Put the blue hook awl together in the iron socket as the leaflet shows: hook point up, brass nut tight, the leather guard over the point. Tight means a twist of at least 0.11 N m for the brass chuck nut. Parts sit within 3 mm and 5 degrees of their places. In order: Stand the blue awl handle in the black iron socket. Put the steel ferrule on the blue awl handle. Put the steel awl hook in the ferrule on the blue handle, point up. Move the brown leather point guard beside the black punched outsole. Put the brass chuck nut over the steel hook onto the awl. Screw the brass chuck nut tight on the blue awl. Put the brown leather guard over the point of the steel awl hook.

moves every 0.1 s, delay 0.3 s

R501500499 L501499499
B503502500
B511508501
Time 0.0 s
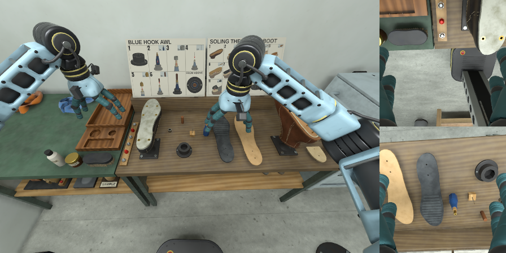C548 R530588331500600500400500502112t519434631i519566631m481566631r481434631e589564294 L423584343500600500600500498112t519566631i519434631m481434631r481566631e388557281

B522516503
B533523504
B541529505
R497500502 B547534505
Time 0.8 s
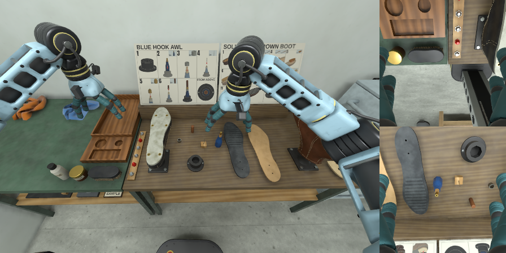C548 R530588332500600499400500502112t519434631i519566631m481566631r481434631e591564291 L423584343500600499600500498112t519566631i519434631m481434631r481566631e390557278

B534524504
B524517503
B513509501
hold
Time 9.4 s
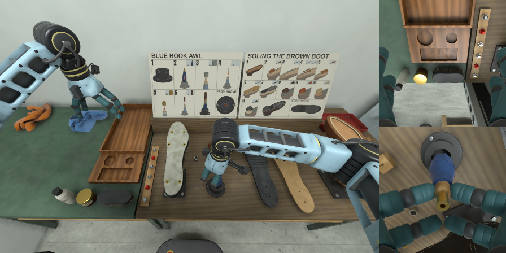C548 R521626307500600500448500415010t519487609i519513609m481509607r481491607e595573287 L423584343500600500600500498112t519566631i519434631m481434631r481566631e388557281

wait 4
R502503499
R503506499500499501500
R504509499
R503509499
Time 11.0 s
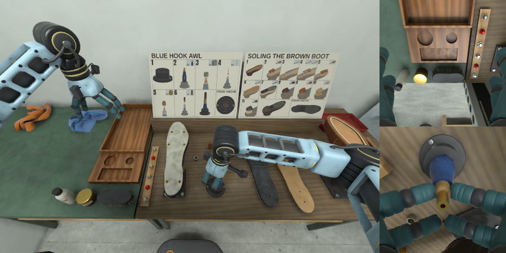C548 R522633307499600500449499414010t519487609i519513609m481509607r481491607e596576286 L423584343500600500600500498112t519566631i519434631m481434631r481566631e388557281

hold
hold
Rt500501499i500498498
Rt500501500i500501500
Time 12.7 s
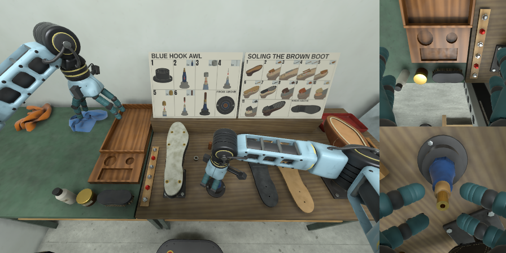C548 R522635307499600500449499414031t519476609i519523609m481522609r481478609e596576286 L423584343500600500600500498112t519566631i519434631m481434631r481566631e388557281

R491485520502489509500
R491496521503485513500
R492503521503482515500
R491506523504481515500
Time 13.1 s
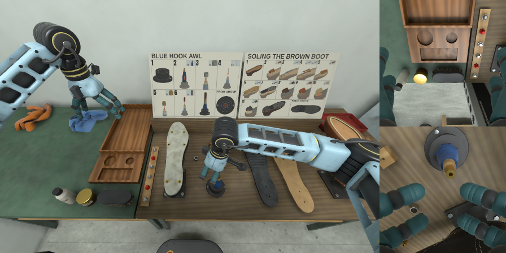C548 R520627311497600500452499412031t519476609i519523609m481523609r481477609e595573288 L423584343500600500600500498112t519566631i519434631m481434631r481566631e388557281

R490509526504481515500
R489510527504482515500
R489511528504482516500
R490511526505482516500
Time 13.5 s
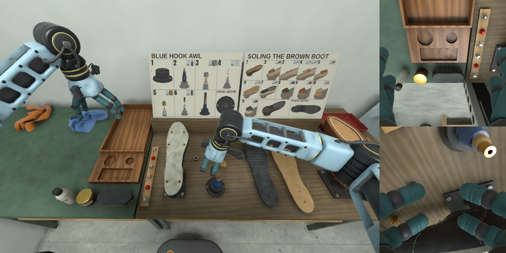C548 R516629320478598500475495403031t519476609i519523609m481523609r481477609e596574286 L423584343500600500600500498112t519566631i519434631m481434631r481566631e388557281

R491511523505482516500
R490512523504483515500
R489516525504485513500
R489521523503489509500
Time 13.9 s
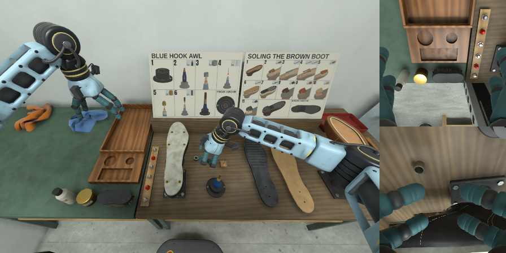C548 R512632329461592498497496400031t519476609i519523609m481523609r481477609e595577285 L423584343500600500600500498112t519566631i519434631m481434631r481566631e388557281

R491528515
R492529506
R491527500501500501500
R492520498
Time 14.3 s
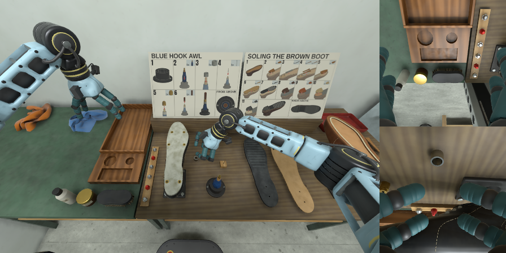C548 R508638336451587493512499401031t519476609i519523609m481523609r481477609e591581287 L423584343500600500600500498112t519566631i519434631m481434631r481566631e388557281

hold
hold
hold
hold
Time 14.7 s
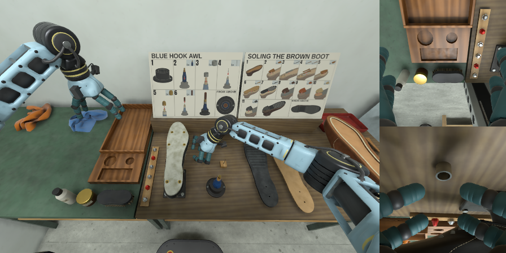C548 R505646337450587493513500401031t519476609i519523609m481523609r481477609e586584287 L423584343500600500600500498112t519566631i519434631m481434631r481566631e388557281

R497506498
R494512497
R492516497
R492516497
R492515497
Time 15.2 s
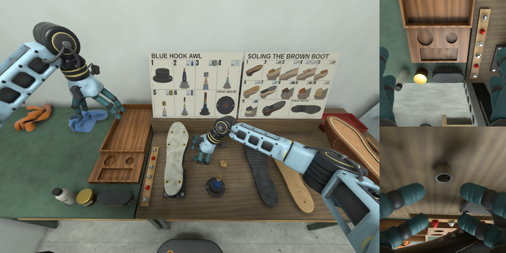C548 R505647337450587494512500401031t519476609i519523609m481523609r481477609e585585287 L423584343500600500600500498112t519566631i519434631m481434631r481566631e388557281

R493513498
R495508498
hold
hold
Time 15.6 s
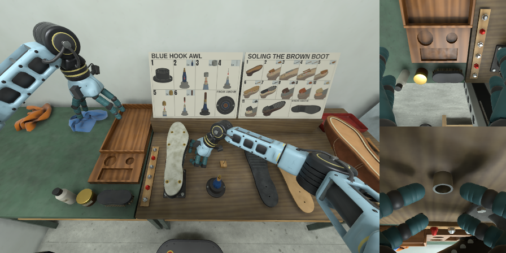C548 R502653336450587494512500401031t519476609i519523609m481523609r481477609e582587287 L423584343500600500600500498112t519566631i519434631m481434631r481566631e388557281

Rt500505500i500495500m500495500r500505500
hold
R501501499m500495500r500505500
Rt500505500i500496500m500495500r500505500
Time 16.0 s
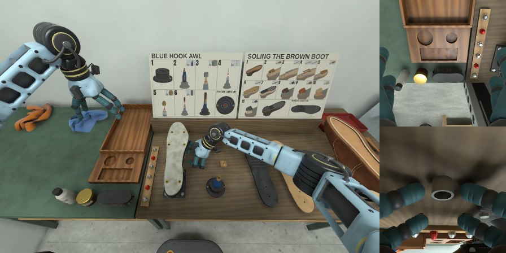C548 R500655337451587494512500401030t519477609i519523609m481523609r481477609e581588288 L423584343500600500600500498112t519566631i519434631m481434631r481566631e388557281

Ri500496501m500495500r500505500
Rt500501500i500499500m500499499r500501499
Rt500501499i500496498m500497498r500503498
Rt500503497i500494496m500494496r500506496
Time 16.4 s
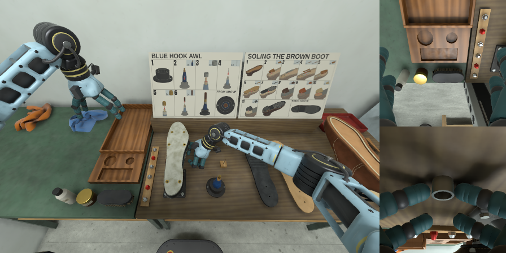C548 R500655337451587494512500401018t519483608i519518608m481517609r481483609e581588287 L423584343500600500600500498112t519566631i519434631m481434631r481566631e388557281

R501499499t500504497i500493496m500493496r500507496
R504493499t500505498i500493497m500494497r500506497
R507486500t500503500i500496499m500499500r500501500
R510480500t500502500i500498500m500503502r500497502
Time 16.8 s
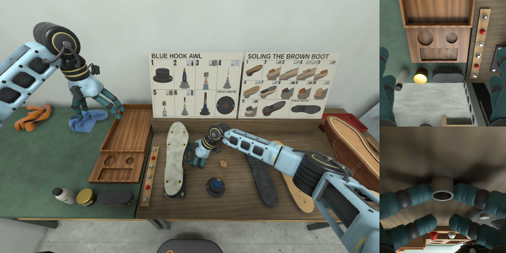C548 R500655336451587494512500401015t519484607i519515607m481513607r481487607e581588287 L423584343500600500600500498112t519566631i519434631m481434631r481566631e388557281

R511479500t500501500
R511479500
R511479500
R511478501
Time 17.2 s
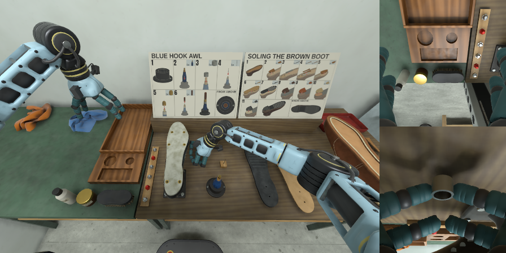C548 R502650337450587494512500401015t519484608i519516608m481511606r481489606e583587287 L423584343500600500600500498112t519566631i519434631m481434631r481566631e388557281

R510475500
R509467496
R509460490t500503499i500496498m500499500r500501500
R513459473500497500500i500495497m500498499r500502499
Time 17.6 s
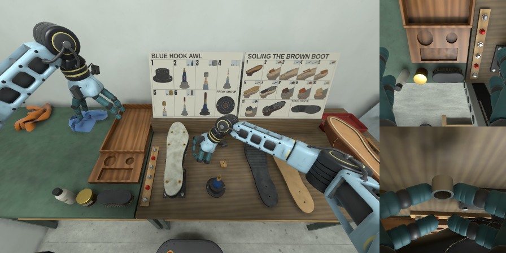C548 R506643337450587494512500401015t519484609i519516609m481513607r481487607e587584287 L423584343500600500600500498112t519566631i519434631m481434631r481566631e388557281

R518463456500493500500t500504498i500494497m500497499r500503499
R522469442499490500500m500497499
R524475435499489500500i500494496r500502499
R523481435499489500500t500505498i500493496m500498499r500502499
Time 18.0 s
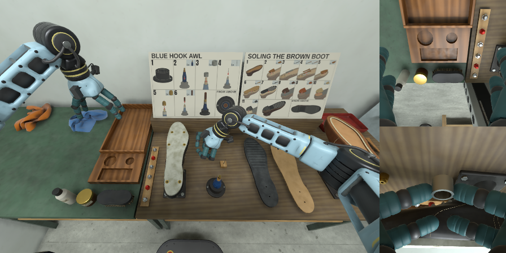C548 R510631332451587494513501401015t519485609i519515609m481512607r481488607e593579286 L423584343500600500600500498112t519566631i519434631m481434631r481566631e388557281

R521487440499490500500t500504498i500494497m500499500r500501500
R515498456498493500500m500500501r500500501
R509507474t500503499i500495498m500502501r500499501
R504510489t500502499i500496498m500502501r500498501
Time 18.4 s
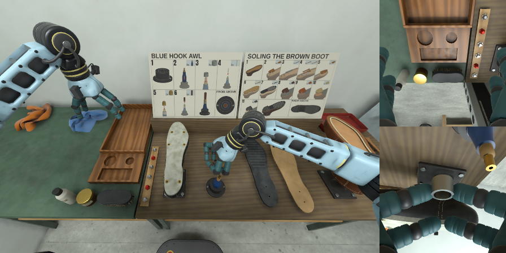C548 R517622312452587489525502403014t519485609i519515608m481509606r481491606e606575277 L423584343500600500600500498112t519566631i519434631m481434631r481566631e388557281

Ri500497499m500503502r500497502
Rt500502499
hold
hold
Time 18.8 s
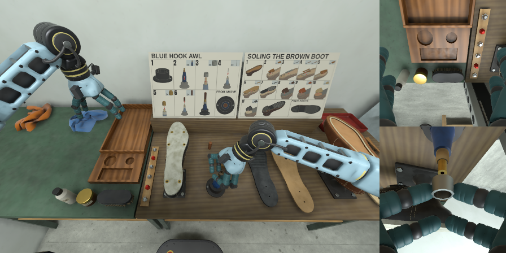C548 R520624303452587486529500404014t519485609i519515609m481510607r481490606e612574270 L423584343500600500600500498112t519566631i519434631m481434631r481566631e388557281

R499503499
R498508499i500496498
R498513499
R499515499
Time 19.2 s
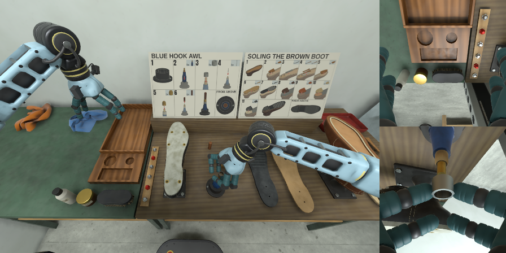C548 R520624303452587485529500404015t519485609i519516610m481512608r481488608e612574270 L423584343500600500600500498112t519566631i519434631m481434631r481566631e388557281

R500515498
R500514498
R500513499
R501512499
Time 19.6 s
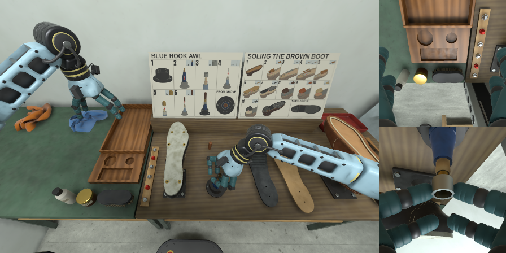C548 R520629303452587485529500404015t519485609i519516609m481512608r481488608e611576270 L423584343500600500600500498112t519566631i519434631m481434631r481566631e388557281

R501508499
hold
hold
hold
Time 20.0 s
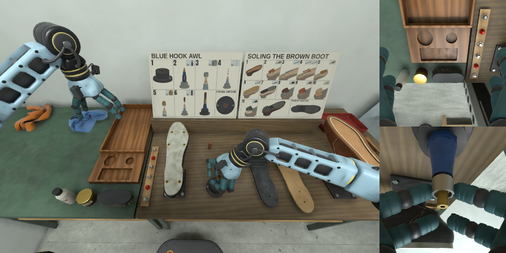C548 R520633303452587485529500404015t519485609i519516609m481512608r481488608e610578270 L423584343500600500600500498112t519566631i519434631m481434631r481566631e388557281

Rt500501500i500498499
Rt500501500i500500501
Rt500498500i500502500m500502500r500498500
Rt500495500i500504500m500505500r500495500
Rt500492499i500507499m500509500r500491500
Rt500494500m500508501r500492501
Rt500497500i500503500
hold
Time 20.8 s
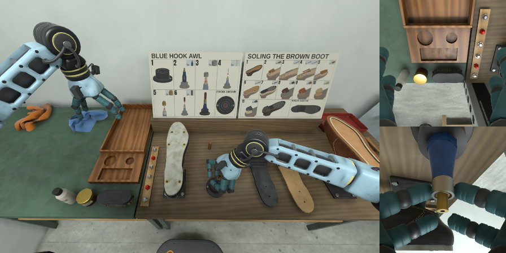C548 R520633303452587485529500404019t519483609i519518610m481514608r481486608e610578270 L423584343500600500600500498112t519566631i519434631m481434631r481566631e388557281

R500495499t500501500
R500486499m500501500r500499500e501492504
R502477504500501499500
R506471512500503498500
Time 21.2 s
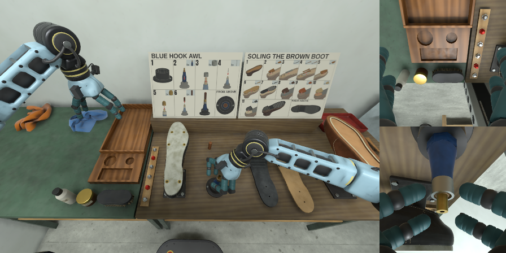C548 R520633303452587485529500404029t519477609i519522609m481521609r481479609e610578270 L423584343500600500600500498112t519566631i519434631m481434631r481566631e388557281

R510476520498513494500
R512487525496528487500
R514500530494541481500
R515509534494548478500
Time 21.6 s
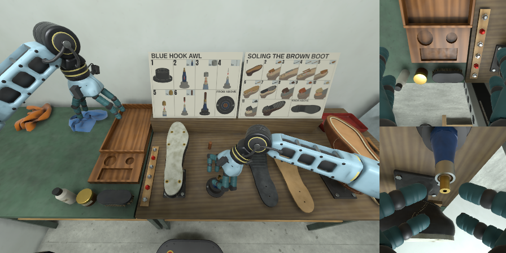C548 R520627304453587486528500404028t519478609i519522609m481522609r481478609e611574271 L423584343500600500600500498112t519566631i519434631m481434631r481566631e388557281

R516514537494550477500
R516516538494551477500
R516517537494548478500
R516519536495543479500
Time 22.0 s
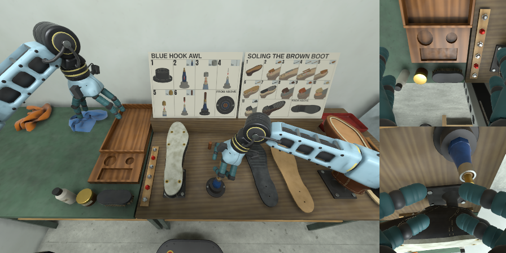C548 R526626316469595498480492402028t519478609i519522609m481522609r481478609e607572277 L423584343500600500600500498112t519566631i519434631m481434631r481566631e388557281

R513522529497532484500
R509526520499519490500
R506523510
R504515504
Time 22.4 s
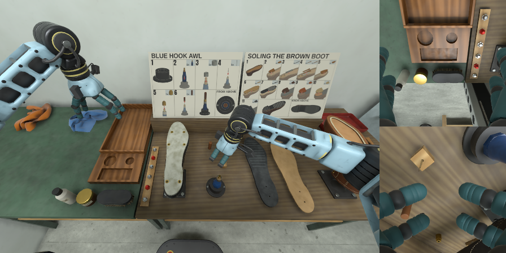C548 R531631327491600501435495424028t519478609i519522609m481522609r481478609e599574284 L423584343500600500600500498112t519566631i519434631m481434631r481566631e388557281

R502506500
hold
hold
hold
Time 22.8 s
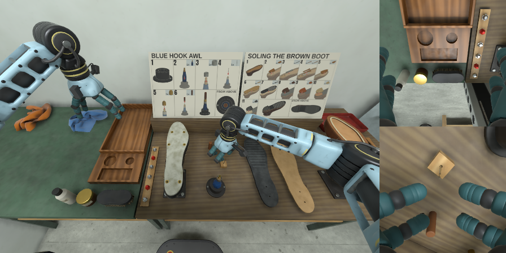C548 R534639333500600500423500437028t519478609i519522609m481522609r481478609e595576286 L423584343500600500600500498112t519566631i519434631m481434631r481566631e388557281

R501507499t500505500i500495500m500495500r500505500
R503514499
R503519499t500505500i500495500m500495500r500505500
R502519499
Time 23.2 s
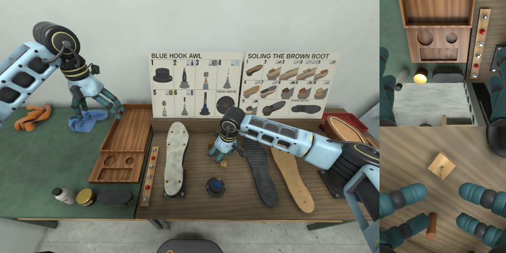C548 R534639333500600500423501436028t519478609i519522609m481522609r481478609e595576286 L423584343500600500600500498112t519566631i519434631m481434631r481566631e388557281

R501518499t500503498i500495497m500495497r500504497
R500518499t500502500i500497500m500498500r500502500
R500517499t500503499i500495498m500496498r500504498
R500516498t500499501i500501501m500501501r500499501
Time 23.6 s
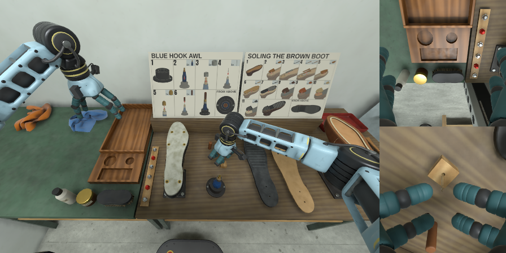C548 R535646333500600500423500436016t519484609i519517609m481516609r481484609e594579286 L423584343500600500600500498112t519566631i519434631m481434631r481566631e388557281

R501511498t500500501i500500501m500500501r500500501
Ri500501501
hold
hold
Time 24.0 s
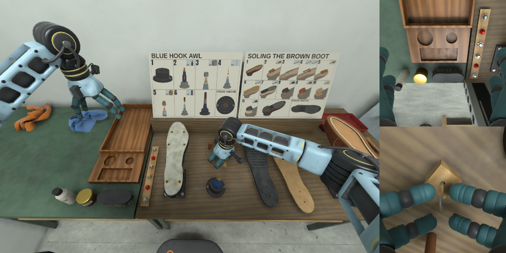C548 R535652333500600500423500436012t519486608i519514608m481514608r481486608e593580286 L423584343500600500600500498112t519566631i519434631m481434631r481566631e388557281

Rt500505500i500495500m500495500r500505500
hold
Rt500505500i500495500m500495500
Rt500505500i500495500m500495500r500505500
Rt500505500i500495500m500495500r500505500
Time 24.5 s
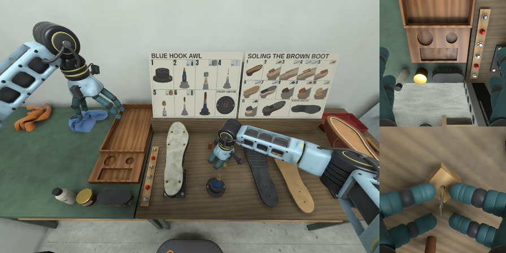C548 R535652333500600500423501436007t519489609i519512609m481512609r481488609e593581285 L423584343500600500600500498112t519566631i519434631m481434631r481566631e388557281

Rt500505500i500495500m500495500
Rt500501499i500499499m500500499r500500499
Ri500499498m500500499r500500499
R500499500
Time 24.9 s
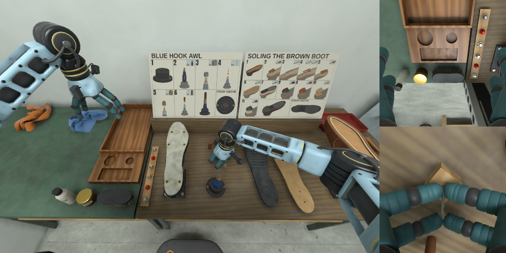C548 R535652333500600500423501436000t519493610i519508610m481507609r481492609e593581285 L423584343500600500600500498112t519566631i519434631m481434631r481566631e388557281

R500492500i500498498
R500484499
R501476499
R500471496
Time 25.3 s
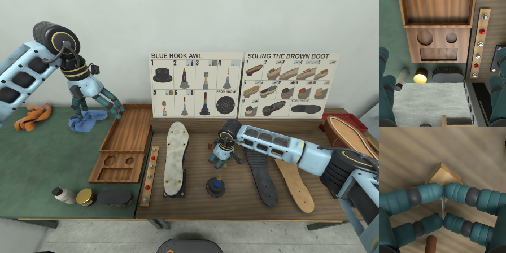C548 R535652333500600500423501436000t519493609i519509609m481507608r481492608e593581285 L423584343500600500600500498112t519566631i519434631m481434631r481566631e388557281

R494463486
R488456474e507484502
R483453461499500499500
R479452452
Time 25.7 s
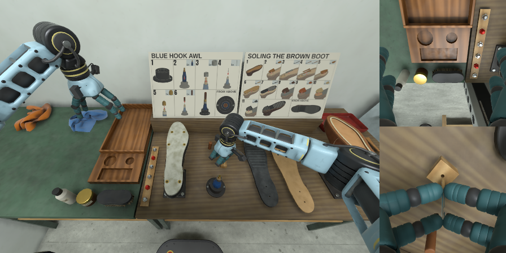C548 R535644332500600501423501436000t519493609i519509609m481507608r481492608e594578286 L423584343500600500600500498112t519566631i519434631m481434631r481566631e388557281

R478455449498500498500
R479461451
R485478464
R491496478
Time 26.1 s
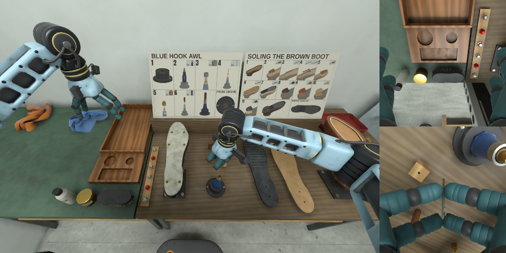C548 R528629320501600501423501436000t519493609i519509609m481507608r481492608e597574286 L423584343500600500600500498112t519566631i519434631m481434631r481566631e388557281

R496505490
hold
hold
hold
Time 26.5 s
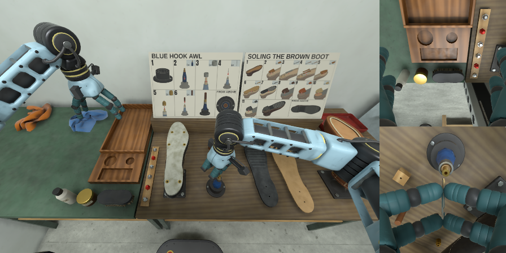C548 R524622309502600500423502436000t519493609i519509609m481507608r481492608e596572287 L423584343500600500600500498112t519566631i519434631m481434631r481566631e388557281

hold
R501501498501500501500
R502503498502500502500
R502503498
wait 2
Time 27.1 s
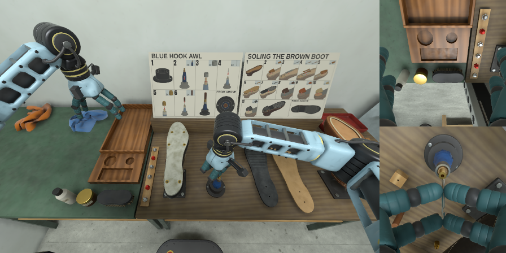C548 R523623308502600500423501436000t519493609i519509609m481507608r481492608e596573287 L423584343500600500600500498112t519566631i519434631m481434631r481566631e388557281

hold
R501501499
hold
R501503499
R501504499
